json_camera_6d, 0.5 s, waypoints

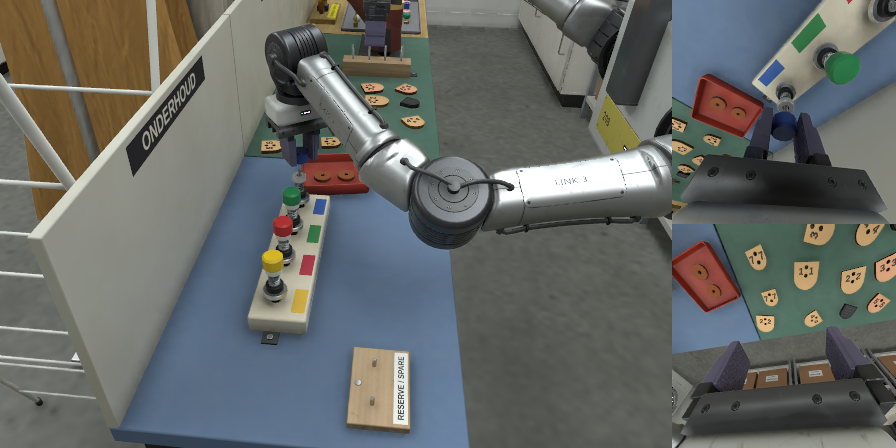R 82 -395 1116, -1 79 61, 10 -61 79, 94. L -62 -121 926, -1 79 61, -87 29 -39, 28. Camera 608, 1 -79 -61
{"right": {"position": [0.082, -0.395, 1.116], "rotation": [-0.994, -0.072, 0.077, 0.105, -0.606, 0.789], "gripper": 0.094}, "left": {"position": [-0.062, -0.121, 0.926], "rotation": [0.486, 0.541, -0.686, -0.874, 0.291, -0.390], "gripper": 0.028}}

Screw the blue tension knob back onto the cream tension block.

{"right": {"position": [0.082, -0.394, 1.116], "rotation": [-0.994, -0.072, 0.077, 0.105, -0.605, 0.790], "gripper": 0.094}, "left": {"position": [-0.064, -0.111, 0.933], "rotation": [0.512, 0.525, -0.679, -0.859, 0.305, -0.412], "gripper": 0.000}}
